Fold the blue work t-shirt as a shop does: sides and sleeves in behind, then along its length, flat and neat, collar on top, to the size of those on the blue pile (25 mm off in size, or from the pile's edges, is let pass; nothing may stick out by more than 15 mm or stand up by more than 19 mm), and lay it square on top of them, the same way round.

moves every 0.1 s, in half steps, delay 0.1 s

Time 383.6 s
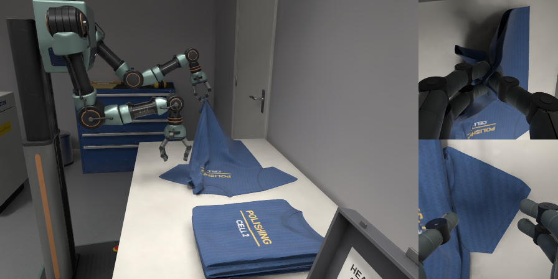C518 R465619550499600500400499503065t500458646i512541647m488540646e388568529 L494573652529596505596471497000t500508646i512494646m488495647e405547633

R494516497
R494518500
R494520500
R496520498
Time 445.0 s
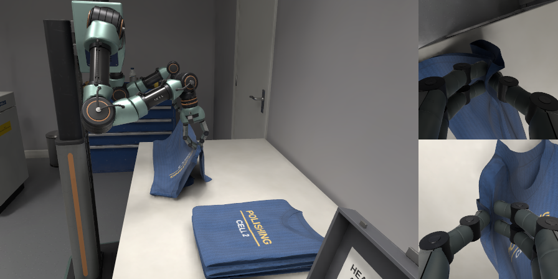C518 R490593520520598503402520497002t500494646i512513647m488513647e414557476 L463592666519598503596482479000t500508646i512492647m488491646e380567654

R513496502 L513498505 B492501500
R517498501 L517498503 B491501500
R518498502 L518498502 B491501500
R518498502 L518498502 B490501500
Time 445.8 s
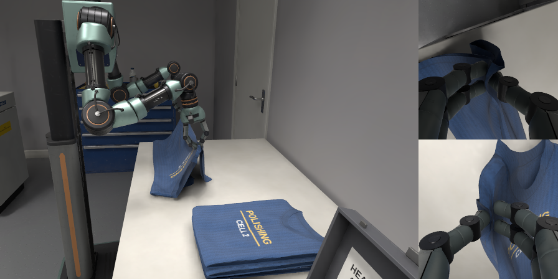C518 R490593520520598503402520497002t500494646i512513647m488513647e412560482 L463592667519598503596482480000t500508646i512492647m488491646e381567651

R528498504 L528498504501500499500 B485502500
R530496505 L530498505 B484502500
R527496505 L527498505 B485502500
R528498504 L527498505 B485502500
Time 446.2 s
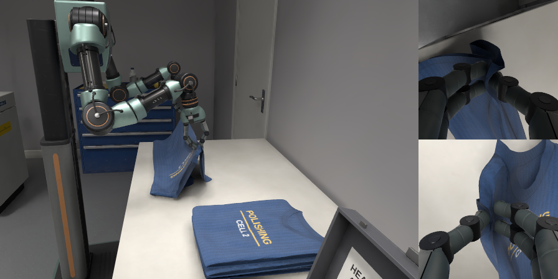C518 R490593520519598503402520497002t500494646i512513647m488513647e411562486 L464592667520598504596482479000t500508646i512492647m488491646e381566649

R531498504 L530498505 B484502501
R532498505 L534498504 B483502501
R528498504 L530496505 B483502500
R530496505 L531496507 B483502500
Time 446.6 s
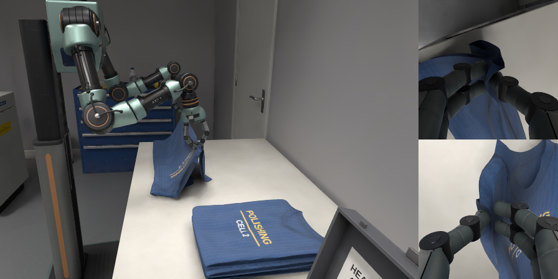C518 R491593521519598503402519497002t500494646i512513647m488513647e410562490 L463592667519598504596482480000t500508646i512492647m488491646e380565647

R532496505 L532498505 B483502500
R532498505 L531498504 B483502500
R531498504 L532498505 B483502500
R528498504 L530496505 B484502500
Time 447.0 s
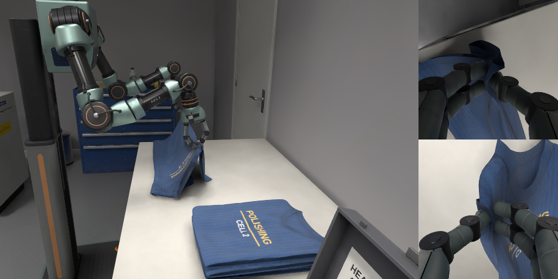C518 R491593521519598503402520497002t500494646i512513647m488513647e408562494 L463592667519598504596482479000t500508646i512492647m488491646e380562646

R531498504 L530498505 B484501500
R531498504 L530498505 B484501500
R528496504 L528496504 B485502500
R527496505 L525498504 B486502500
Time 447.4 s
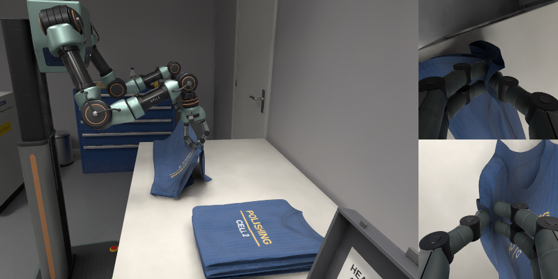C518 R491593520519598503402519497002t500494646i512513647m488513647e407561497 L464592667519598504596482480000t500508646i512492647m488491646e379560645

R527498505 L527500505 B486502500
R525498504 L527498505 B486502500
R523496504 L523496504 B487502500
R521496505 L520496503 B488501500
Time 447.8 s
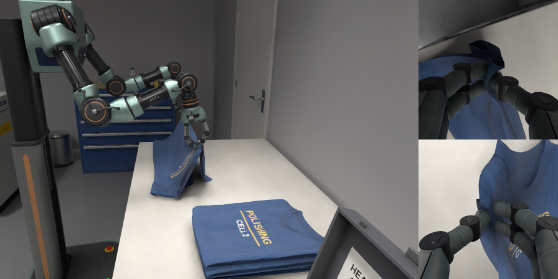C518 R491593520519598503402520497002t500494646i512513647m488513647e405559499 L464592667519598504596482480000t500508646i512492647m488491646e378557644

R520496503 L520496503 B489501500
R518498502 L520498503 B490501500
R518498502 L517498503 B490501500
R514498503 L513498502 B491501500
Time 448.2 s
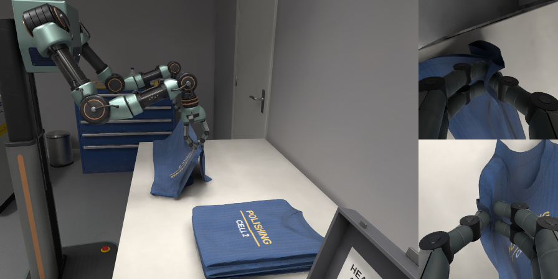C518 R491593520520598503402520497002t500494646i512513647m488513647e404557501 L464592667520598504596482479000t500508646i512492647m488491646e378554644

R511496503 L511496503 B493501501
R508498500 L511496503 B494501501
R508498500 L508498503 B495501500
R507498502 L506500500 B495500499
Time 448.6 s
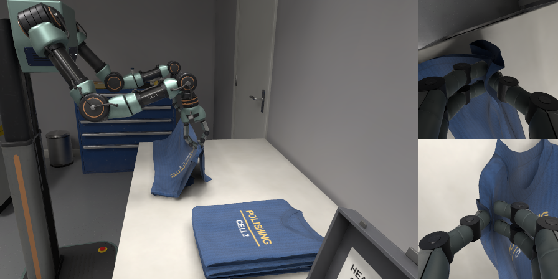C518 R491592521520598503402520496002t500494646i512513647m488513647e404556502 L463592667520598504596482480000t500508646i512492647m488491646e377551644

R504496502 L503498500
L500496500 B498500500
R500498497
hold
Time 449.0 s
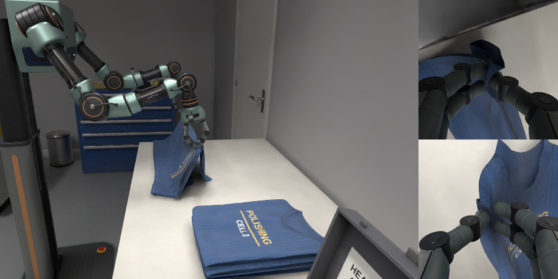C518 R490592521520598503402520497002t500494646i512513647m488513647e403555502 L463592667520598504596482480000t500508646i512492647m488491646e377551643

hold
hold
L497498500
hold
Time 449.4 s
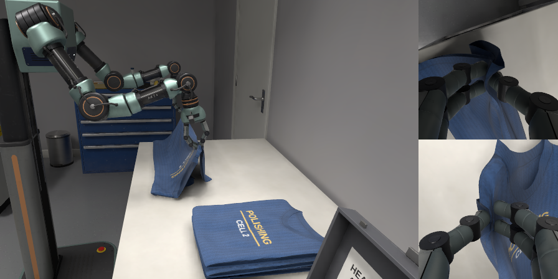C518 R491593520520598503402520497002t500494646i512513647m488513647e403555502 L464592667520598504596482480000t500508646i512492647m488491646e377551643

hold
hold
R482484498 L482486498500498497500
R468472495500502497500 L468472495
R462468495502502496500 L461468493500496497500
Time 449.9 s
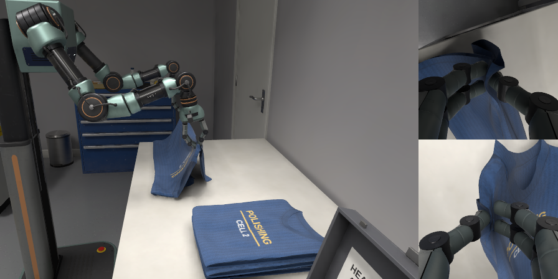C518 R489591520520598503402520497002t500494646i512513647m488513647e402556502 L461590667521598504596481480000t500508646i512492647m488491646e375552643

R459470494502502496500 L459468494499496496500
R461472493502502496500 L461472496499496496500
R462474495 L462474495
R461476496501502499500 L462478495499496499500
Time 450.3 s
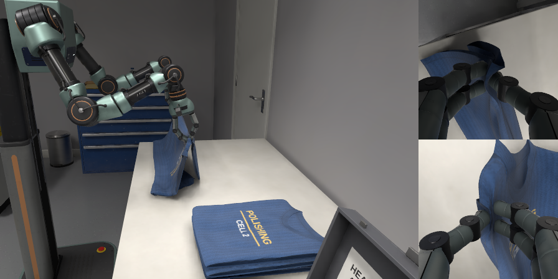C518 R479584519523597504403523499002t500494647i512513647m488513647e395558495 L452583665524597504596477483000t500508646i512492647m488491646e367557643

R459478494500502497500 L459478494500496497500
R459478494500500497500 L459478494500502497500
R458478493500498497500 L458480496500506497500
R458480493500496497500 L456482494503506497500
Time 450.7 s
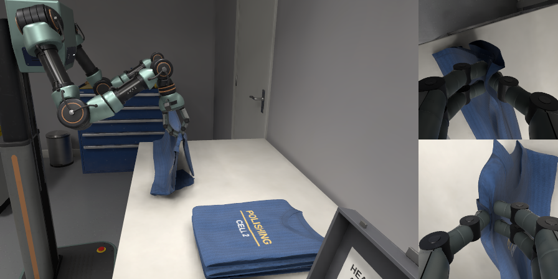C518 R471580517526597504403526499002t500494647i512513647m488513647e390559489 L444579664526596505595475483000t500508646i512492647m488491646e360560644

R456482494500496497500 L455482493503506497500
R455482493500496497500 L456482494503506497500
R455484493499496496500 L456484494503508497500
R455486493500498494500 L455484493502508496500
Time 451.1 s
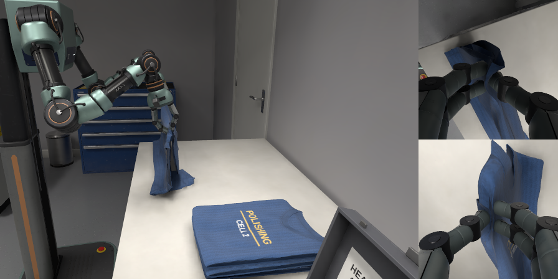C518 R463576516528596504404528497002t500494647i512513647m488513647e385559482 L436576663528596506594474479000t500508646i512492647m488491646e355563645

R455486493502498496500 L453486494500506497500
R454486491500496497500 L453488494501506499500
R458488493 L456490494503506497500
R472492496 L472492496
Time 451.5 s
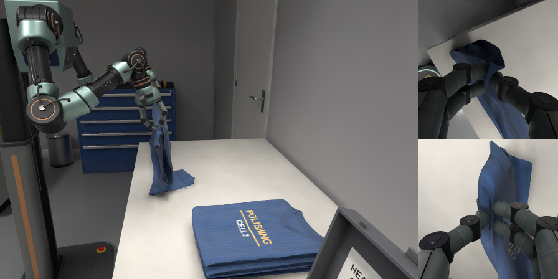C518 R453574514531595505405531495002t500494647i512513647m488512647e378555471 L426573661531595506592472473000t500508646i512492647m488491646e346564648

L489496500500502500500
hold
hold
hold
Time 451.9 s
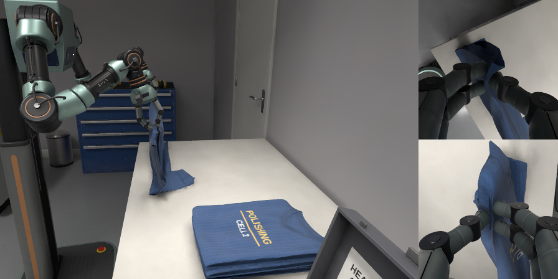C518 R451573514531595505405531495002t500494647i512513647m488512647e377553467 L424573661531595506592472472000t500508646i512492647m488491646e342565649

hold
R494496500
R494494500 L497498500
hold
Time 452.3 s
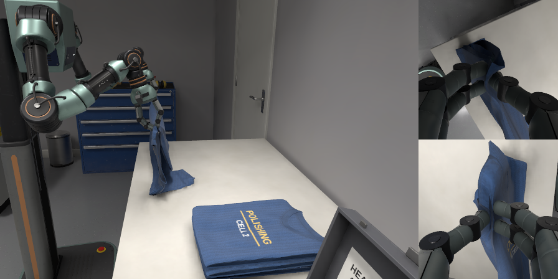C518 R451573514531595505405531495002t500494647i512513647m488512647e377553467 L424573661531595506592472472000t500508646i512492647m488491646e342565649

hold
R497498500
hold
hold
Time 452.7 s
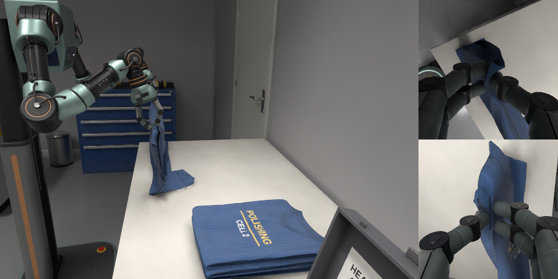C518 R451573514531595505405531495002t500494647i512513647m488512647e377553467 L424573661531595506592472472000t500508646i512492647m488491646e342565649

hold
hold
hold
hold
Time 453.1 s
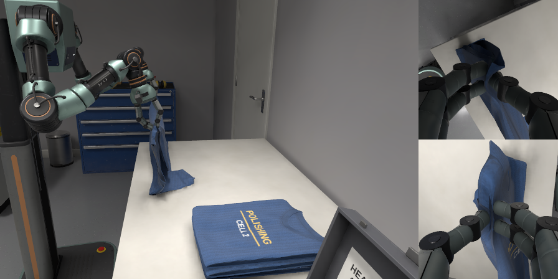C518 R451573514531595505405531495002t500494647i512513647m488512647e377553467 L424573661531595506592472472000t500508646i512492647m488491646e342565649

hold
hold
R494500500 L494500500
R482508498 L483508499500502500500
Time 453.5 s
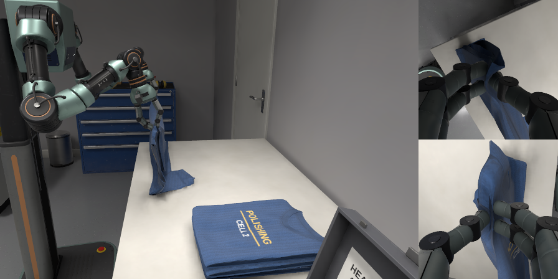C518 R451573514531595505405531495002t500494647i512513647m488512647e377553467 L424573661531595506592472472000t500508646i512492647m488491646e342565649

R472516496 L470516498501502501500
R472518496499498501500 L472518496501504501500
R479520495500498503500 L479520498500504503500
R492520500500500503500 L492520500
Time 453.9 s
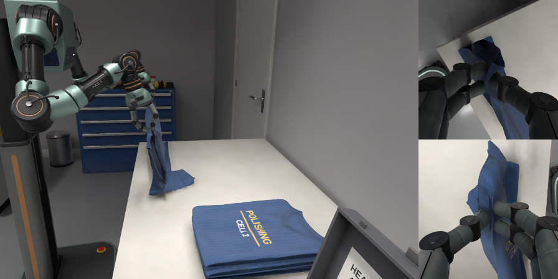C518 R446577514530595505405530494002t500494647i512513647m488513647e372552464 L419577660530595505591473470000t500508646i512492647m488491646e337566650

R500518500 L501520501500498503500
R507516502500500503500 L504520502498496504500
R508518500 L507518502497496503500
R514518503500500503500 L514516503497494503500
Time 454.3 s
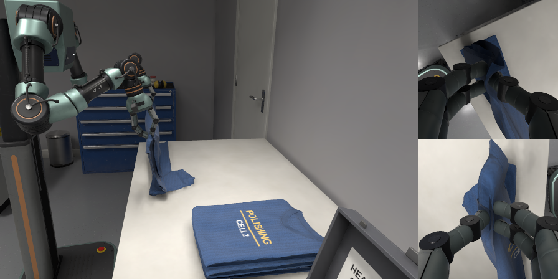C518 R446581514528596505404528494002t500494647i512513647m488513647e370554466 L419581660527596505593475472000t500508646i512492647m488491646e336566648

R523516504498502504500 L523516504498492504500
R532516505498504504500 L534516504498492504500
R541518506500504506500 L542518507498492504500
R542518507500502506500 L542518507498494504500
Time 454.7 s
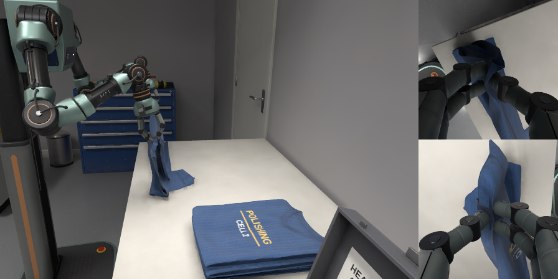C518 R452586515524597504403525496002t500494647i512513647m488513647e373559475 L426585661524597505595478477000t500508646i512492647m488491646e341566645

R539518507498502504500 L539518507497494503500
R534518507498502504500 L534518507498494504500
R530518505500502503500 L530520505498494504500
R531520504500504503500 L530520505498494504500
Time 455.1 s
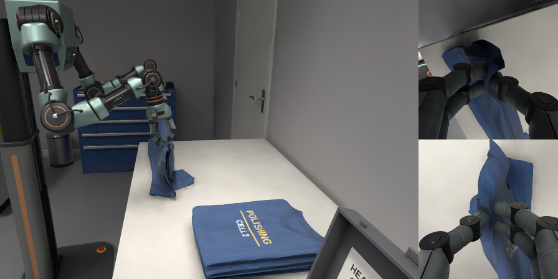C518 R461590516520598503402520497002t500494647i512513647m488513647e380562485 L434590663520598504597481482000t500508646i512492647m488491646e351564643

R531522504500504506500 L531522504498496504500
R531522504500502506500 L531522504500496506500
R531522504498502504500t500530480 L530522505500496506500
R530522505498504504500 L530522505498496504500
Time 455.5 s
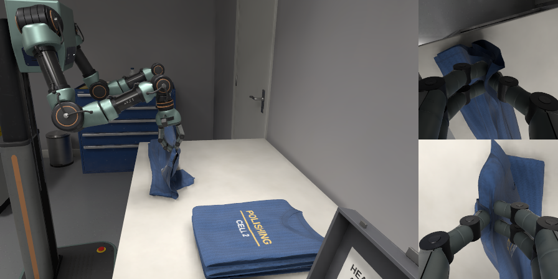C518 R468596517516599503401516499002t500494646i512513647m488513647e386562492 L442596664515599503598485486000t500508646i512492647m488491646e358562642

R527522505500504506500 L527522505498496504500
R527524505500504506500 L527522505498494504500
R525524504498502504500 L527524505498494504500
R525524504498502504500 L527526505500496506500
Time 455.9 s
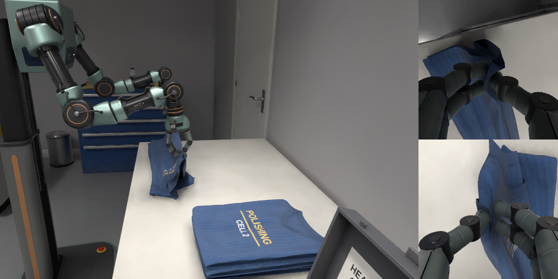C518 R475601518511599502401511502002t500494646i512513647m488513647e392561497 L448601665511599503599489490000t500507646i512492647m488491646e365559642

R525524504500504506500 L525524504500496506500
R525526504500504506500 L523524504498496504500
R523524504498502504500 L521524505498496504500
R511514503 L513514502
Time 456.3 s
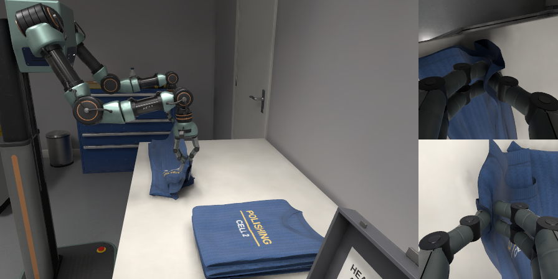C518 R481608519507600501400507504002t500494646i512513647m488513647e398558502 L454607666507600502600493493000t500507646i512492647m488491646e372554642

hold
R496496498
hold
hold
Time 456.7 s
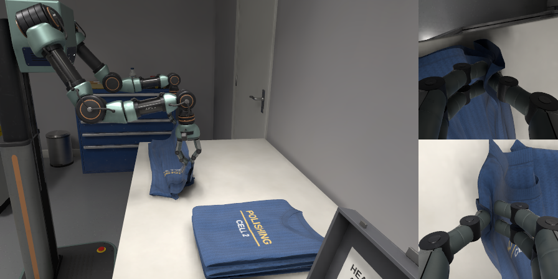C518 R482609519506600501400506504002t500494646i512513647m488513647e400558504 L455609666506600502600494493000t500507646i512492647m488491646e375552642

hold
hold
hold
hold
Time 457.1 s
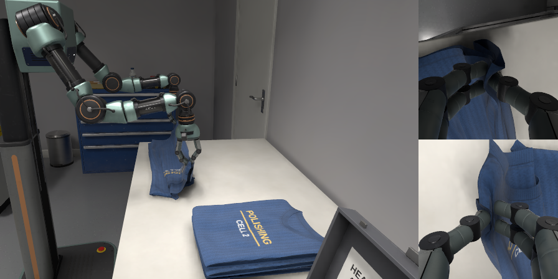C518 R482609519506600501400506504002t500494646i512513647m488513647e400558504 L455609666506600502600494493000t500507646i512492647m488491646e375552642

R503502500501502501500 L503504503500508500500
R510510502500502503500 L510510502500516503500
R514512503500502503500 L514512503501520504500
R514510503 L514510503500520503500
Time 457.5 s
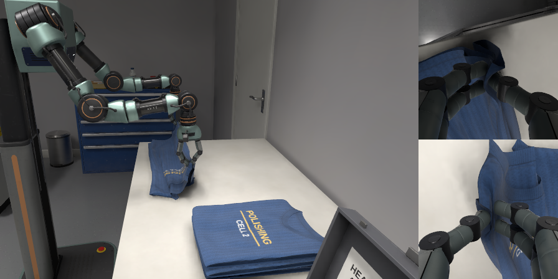C518 R484611520505600501400505505002t500494646i512513647m488513647e403556505 L457611666504600502599496484000t500507646i512492647m488491646e378550643

R506506500 L506506500500514500500
R499500499500500500500
R496496498 L494496500
hold
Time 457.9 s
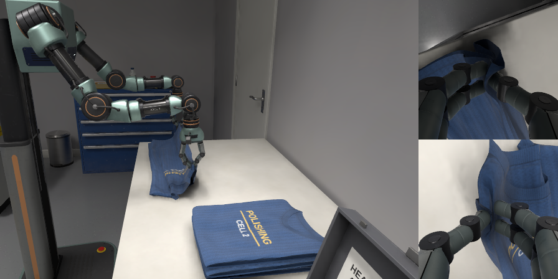C518 R485612520504600501400504505002t500494646i512513647m488513647e404555506 L458612666504600501597496478000t500507646i512492647m488491646e379549643

hold
hold
R501498501
R501498501
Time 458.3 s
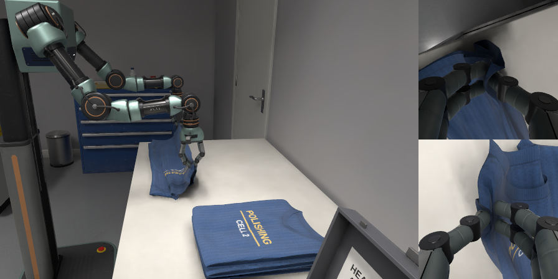C518 R485612520504600501400504505002t500494646i512513647m488513647e404555506 L458612666504600501597496478000t500507646i512492647m488491646e379549643

hold
hold
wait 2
R496498498 L496498498
R493498498 L494498500 B502500500
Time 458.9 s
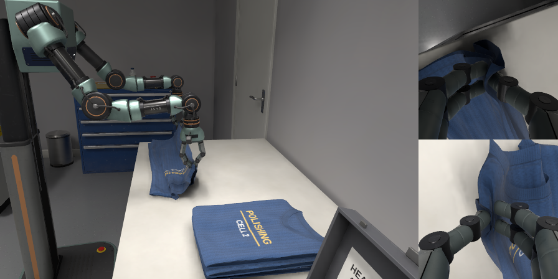C518 R486612520504600501400504505002t500494646i512513647m488513647e404555506 L458612666504600501597496478000t500507646i512492647m488491646e379549643

R493498498 L493498498 B503500500
R493498498 L492498500 B503499500
R490498498 L490498498 B504499500
R487496498 L487496498 B505499500
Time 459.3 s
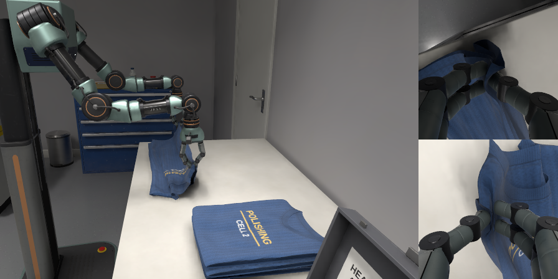C518 R485612520504600501400504505002t500494646i512513647m488513647e404556506 L458612666504600501597496478000t500507646i512492647m488491646e379550643

R486498497 L484496498 B506500500
R484498498 L483500499 B507500500
R483496499 L484498498 B507499500
R482498498 L482498498 B508499500
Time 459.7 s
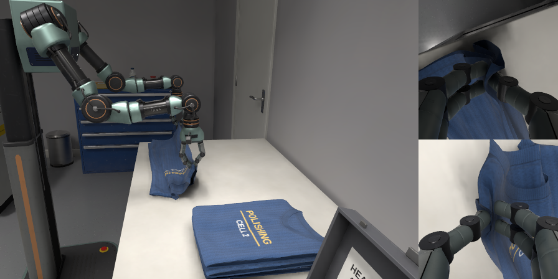C518 R485612520504600501400504505002t500494646i512513647m488513647e404557505 L458612667505600501597496478000t500507646i512492647m488491646e379552643

R479500495 L477498496 B509499500
R479498495 L477498496 B510499500
R476498498 L477498496 B511498500
R476498498 L477498496 B511498500
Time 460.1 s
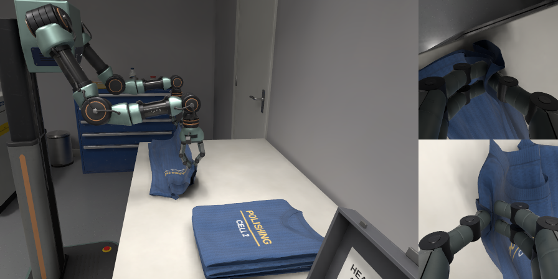C518 R485612520504600501400504505002t500494646i512513647m488513647e405560503 L458612666505600501597496478000t500507646i512492647m488491646e379556643

R475498496 L473498498500500503500 B511499500
R473496495 L472498496 B512499500
R469498496 L470498498500500500500 B513499500
R470498498 L470498498 B514498501
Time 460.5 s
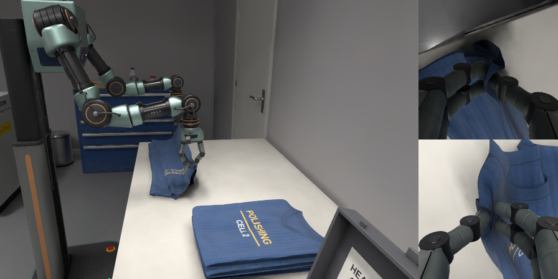C518 R485612520505600501400504505002t500494646i512513647m488513647e405561502 L458612666504600501597497478000t500507646i512492647m488491646e379558643

R472498496 L472498496 B514498500
R470498495 L469500496 B515498500
R469498493 L468498495 B515499500
R468498495 L468498495 B515498500
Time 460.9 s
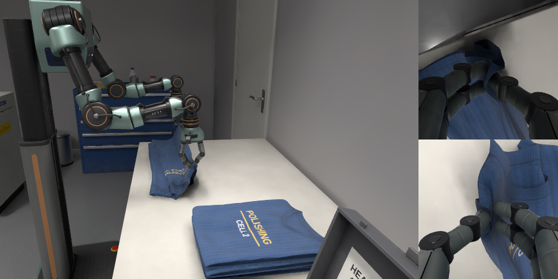C518 R485612520504600501400504505002t500494646i512513647m488513647e405563500 L458612667504600502597497478000t500507646i512492647m488491646e379561644

R463498496 L465498495 B516498500
R465498495 L465498495 B516498500
R465498495 L466498496 B516498500
R465498495 L466498496 B517498500
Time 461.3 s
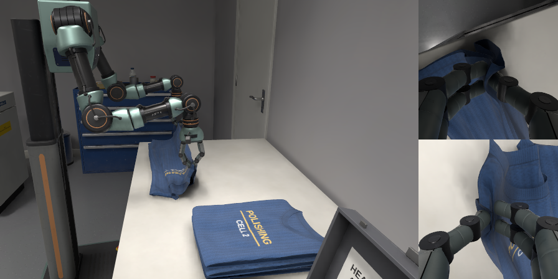C518 R485612520504600501400504505002t500494646i512513647m488513647e406564498 L458612666504600501597496478000t500507646i512492647m488491646e379564644

R465498495 L465498495 B517498500
R465498495 L463500496 B517498500
R463498496 L463500496 B517498501
R463498496 L463498493 B517498501
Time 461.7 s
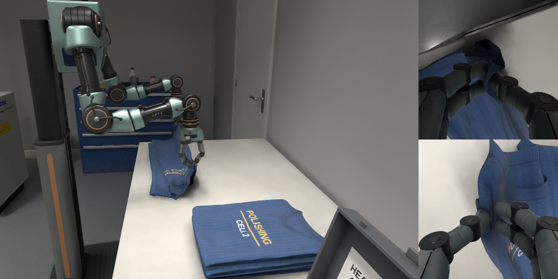C518 R485612520504600501400504505002t500494646i512513647m488513647e407565495 L457612666504600502597497478000t500507646i512492647m488491646e379566645

R463498493 L463498493 B517498500
R463498493 L463498496 B517498500
R465500495 L463498496 B517498500
R465500495 L463498496 B517498500
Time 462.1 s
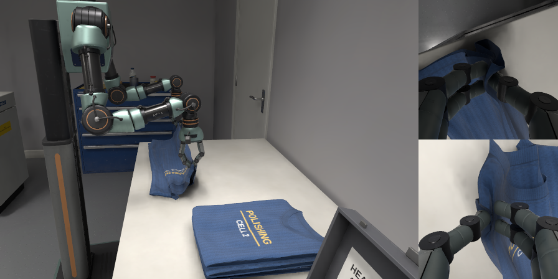C518 R485612520504600501400504505002t500494646i512513647m488513647e408565493 L457612666504600502598497478000t500507646i512492647m488491646e379568646

R465498495 L465500495 B517499500
R465498495 L465500495 B517499500
R466498496 L466498496 B516498500
R466498496 L466498496 B516498500
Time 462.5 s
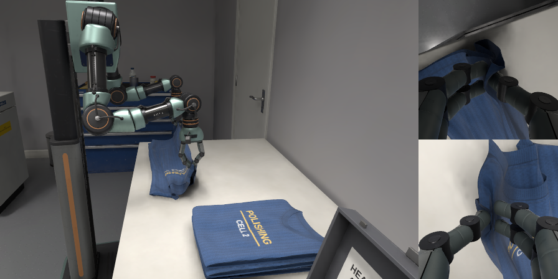C518 R485612520504600501400504505002t500494646i512513647m488513647e409564490 L457612667504600501597497478000t500507646i512492647m488491646e379568647

R466498493 L466498493 B516498500
R466498493 L468498495 B516498500
R469498496 L470498498 B514498500
R469498496 L469498496 B514498500
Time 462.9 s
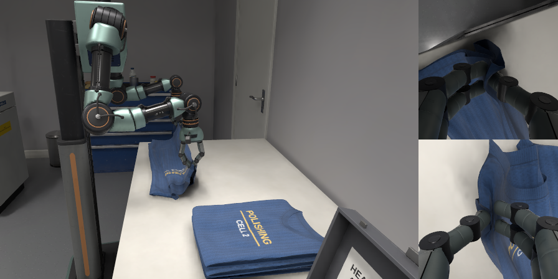C518 R485612520504600501400504505002t500494646i512513647m488513647e410562487 L457612666504600501597497478000t500507646i512492647m488491646e379568649

R469498496 L469498496 B514499500
R472498496 L472500496 B513499500
R473498498 L472500496 B513499500
R475498496 L475498496 B512498500
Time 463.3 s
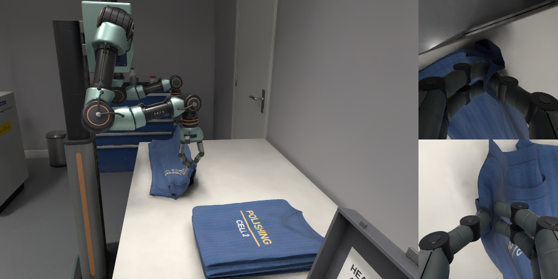C518 R485612520504600501400504505002t500494646i512513647m488513647e411560485 L457612667504600501597497478000t500507646i512492647m488491646e378567651

R476500495 L475498496 B512498500
R476500495 L476498495 B511499501
R477498496 L477498496 B510499501
R479496498 L479498498 B509499500
